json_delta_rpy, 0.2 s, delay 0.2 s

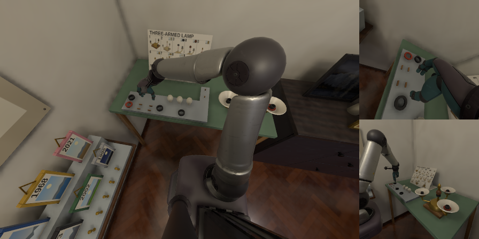R 432 408 902, 0 0 -100, 31 95 -1, 54, tips 15 12 124, 24 81 125, 7 81 125, -10 40 66, -21 39 60. Base. Camera 8 165 1427, 49 7 -87, 14 -99 0

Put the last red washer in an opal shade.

{"arm": {"position": {"x": -2.2, "y": 43.8, "z": -15.4}, "rotation": {"roll": -0.2, "pitch": 0.2, "yaw": 0.3}, "grip": 0.57}}
